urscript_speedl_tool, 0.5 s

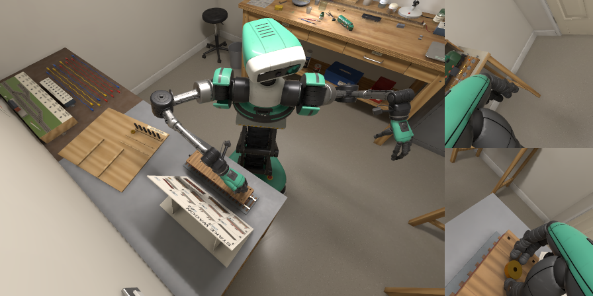R 20 886 370, 3 100 -3, 87 -4 -49, 28, tips 15 25 124, 24 68 126, 7 68 125, -10 40 65, -21 39 58. L 669 797 502, 0 100 0, -28 0 96, 96, tips 15 12 123, 21 -106 124, 4 -106 125, -13 -107 122, -28 -104 102. Base. Camera 1826, -5 84 55, 100 5 0

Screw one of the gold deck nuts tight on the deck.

speedl(in_tool([-0.002, 0.001, 0.002, 0.00, 0.11, -1.95]), a=5) # right
rq_move(183) # right
set_thumb([0.000, 0.000, 0.000]) # right
set_index([0.000, 0.000, 0.000]) # right
set_middle([0.000, 0.000, 0.000]) # right
set_ring([0.000, 0.000, 0.000]) # right
set_little([0.000, 0.000, 0.002]) # right
speedl(in_tool([0.000, 0.000, 0.000, 0.00, 0.00, 0.00]), a=5) # left
rq_move(0) # left
set_thumb([0.000, 0.000, 0.000]) # left
set_index([0.000, 0.000, 0.000]) # left
set_middle([0.000, 0.000, 0.000]) # left
set_ring([0.000, 0.000, 0.000]) # left
set_little([0.000, 0.000, 0.000]) # left
set_base([0.000, 0.000, 0.000])
